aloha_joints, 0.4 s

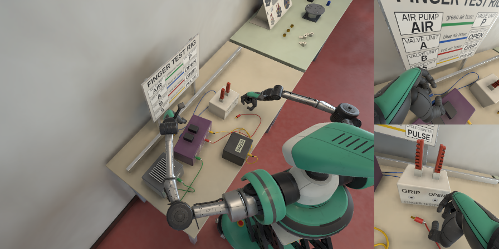R joints 82 39 -75 91 69 -50 44, 609 -39 66, -10 37 -92, 96 27 1, 12, tips 17 28 106, 17 66 108, 6 44 74, -10 41 66, -21 39 59. L joints 53 88 -25 104 -85 60 -124, 543 373 250, 18 -61 -77, -90 -43 12, 12, tips 18 -28 106, 17 -66 108, 7 -44 74, -10 -40 66, -21 -39 60. Torso joints 194. Base. Camera -78 500 1185, 52 -13 -85, -31 -95 -5
[0.917, 1.543, -0.438, 1.820, -1.477, 1.051, -2.158, 0.12, 0.018, -0.028, 0.106, 0.017, -0.066, 0.108, 0.007, -0.044, 0.074, -0.010, -0.040, 0.066, -0.021, -0.039, 0.060, 1.424, 0.686, -1.315, 1.589, 1.203, -0.873, 0.763, 0.12, 0.017, 0.028, 0.106, 0.017, 0.066, 0.108, 0.006, 0.044, 0.074, -0.010, 0.041, 0.066, -0.021, 0.039, 0.059, 0.194, 0.000, 0.000, 0.000]

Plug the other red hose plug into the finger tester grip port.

[0.917, 1.543, -0.438, 1.820, -1.476, 1.050, -2.158, 0.12, 0.018, -0.028, 0.106, 0.017, -0.066, 0.108, 0.007, -0.044, 0.074, -0.010, -0.041, 0.065, -0.021, -0.039, 0.059, 1.351, 0.642, -1.343, 1.553, 1.116, -0.803, 0.793, 0.13, 0.017, 0.028, 0.106, 0.017, 0.065, 0.108, 0.006, 0.044, 0.074, -0.010, 0.041, 0.065, -0.022, 0.039, 0.059, 0.194, 0.000, 0.000, 0.000]
